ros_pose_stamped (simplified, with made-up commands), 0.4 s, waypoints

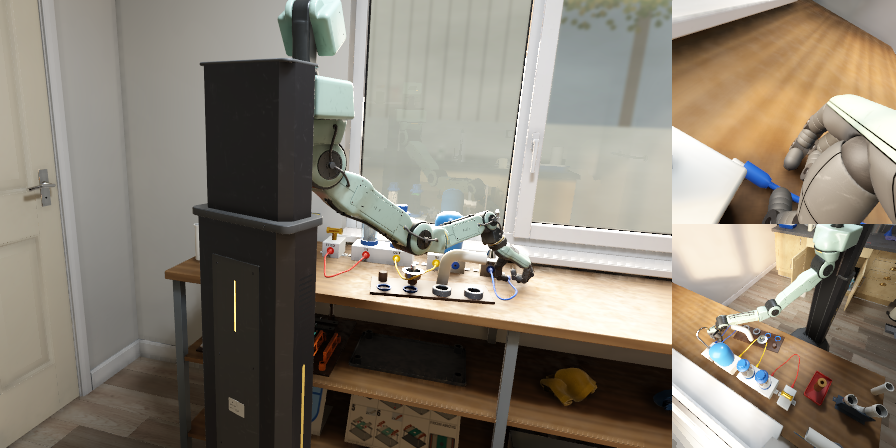R 821 -338 3, 17 5 -98, 34 -94 1, 12, tips 23 35 128, 23 79 130, 8 53 89, -14 49 79. Base. Camera -767 -609 542, 82 53 -23, 55 -84 4
pose: {position: {x: 0.8215, y: -0.3384, z: 0.0034}, orientation: {x: -0.981, y: -0.170, z: -0.091, w: 0.012}}
gripper: {position: 0.0119}
thumb: {thumb_x: 0.0226, thumb_y: 0.0348, thumb_z: 0.1285}
index: {index_x: 0.0232, index_y: 0.0786, index_z: 0.1305}
middle: {middle_x: 0.0083, middle_y: 0.0529, middle_z: 0.0890}
ring: {ring_x: -0.0137, ring_y: 0.0486, ring_z: 0.0793}
base: {forward: 0.0000, left: 0.0000, turn_left: 0.000}

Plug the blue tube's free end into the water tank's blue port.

pose: {position: {x: 0.8220, y: -0.3378, z: 0.0019}, orientation: {x: -0.981, y: -0.170, z: -0.096, w: 0.014}}
gripper: {position: 0.0118}
thumb: {thumb_x: 0.0227, thumb_y: 0.0340, thumb_z: 0.1285}
index: {index_x: 0.0230, index_y: 0.0789, index_z: 0.1305}
middle: {middle_x: 0.0083, middle_y: 0.0531, middle_z: 0.0885}
ring: {ring_x: -0.0130, ring_y: 0.0483, ring_z: 0.0788}
